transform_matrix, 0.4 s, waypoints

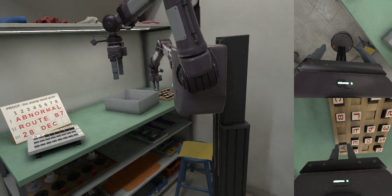R 229 -819 68, -3 1 -100, -77 64 3, 26. L 375 7 344, 0 0 -100, 0 -100 0, 110. Base. Camera 201 855 469, 7 -96 -27, -100 -5 -8
right matrix: -0.639 -0.769 -0.027 0.229 -0.769 0.639 0.012 -0.819 0.008 0.028 -1.000 0.068; gripper: 0.026
left matrix: 1.000 0.000 -0.002 0.375 0.000 -1.000 0.002 0.007 -0.002 -0.002 -1.000 0.344; gripper: 0.110
base: 0.000 0.000 0.000

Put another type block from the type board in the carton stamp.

right matrix: -0.714 -0.699 -0.025 0.251 -0.700 0.714 0.014 -0.802 0.008 0.027 -1.000 0.135; gripper: 0.020
left matrix: 1.000 0.000 -0.003 0.375 0.000 -1.000 0.000 0.007 -0.003 0.000 -1.000 0.344
